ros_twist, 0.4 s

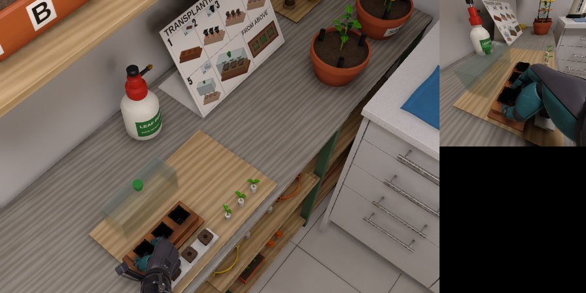R 797 -85 64, 65 -4 -76, -7 -100 0, 23, tips 15 18 122, 15 76 123, 7 35 81, -8 30 73, -18 30 64. Base. Camera 392 208 1240, 30 -46 -84, -83 -55 0

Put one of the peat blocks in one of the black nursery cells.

twist: {linear: {x: -0.005, y: 0.001, z: 0.014}, angular: {x: 0.00, y: 0.00, z: 0.00}}
gripper: {position: 0.028}
thumb: {thumb_x: 0.002, thumb_y: -0.009, thumb_z: 0.000}
index: {index_x: 0.000, index_y: 0.011, index_z: 0.000}
middle: {middle_x: -0.001, middle_y: 0.002, middle_z: 0.007}
ring: {ring_x: -0.001, ring_y: 0.001, ring_z: 0.006}
little: {little_x: -0.001, little_y: 0.002, little_z: 0.004}
cmd_vel: {linear: {x: 0.000, y: 0.000}, angular: {z: 0.000}}
